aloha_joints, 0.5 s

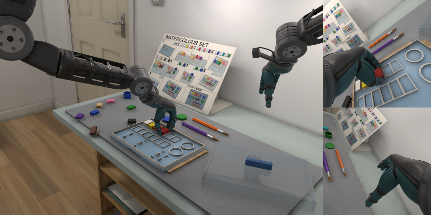R joints 3 84 -66 130 -14 -42 91, 286 -309 179, -1 0 -100, 99 14 -1, 96, tips 15 -12 123, 21 106 124, 4 106 125, -13 107 122. L joints -27 12 -42 99 -29 -38 30, 222 3 35, 0 1 -100, -89 45 1, 27, tips 15 -25 124, 24 -67 126, 7 -68 124, -10 -42 56. Torso joints 556. Base. Camera -618 -257 507, 87 28 -41, 32 -95 3
[-0.476, 0.206, -0.725, 1.727, -0.503, -0.657, 0.522, 0.29, 0.015, -0.025, 0.124, 0.024, -0.067, 0.126, 0.007, -0.068, 0.124, -0.010, -0.042, 0.056, 0.052, 1.465, -1.149, 2.274, -0.241, -0.725, 1.584, 1.00, 0.015, -0.012, 0.123, 0.021, 0.106, 0.124, 0.004, 0.106, 0.125, -0.013, 0.107, 0.122, 0.556, 0.000, 0.000, 0.000]

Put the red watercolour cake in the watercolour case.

[-0.486, 0.238, -0.724, 1.790, -0.470, -0.690, 0.501, 0.37, 0.015, -0.021, 0.124, 0.024, -0.071, 0.126, 0.006, -0.072, 0.125, -0.010, -0.042, 0.056, 0.052, 1.464, -1.149, 2.274, -0.240, -0.726, 1.583, 1.00, 0.015, -0.012, 0.123, 0.021, 0.106, 0.124, 0.004, 0.106, 0.125, -0.013, 0.107, 0.122, 0.556, 0.000, 0.000, 0.000]
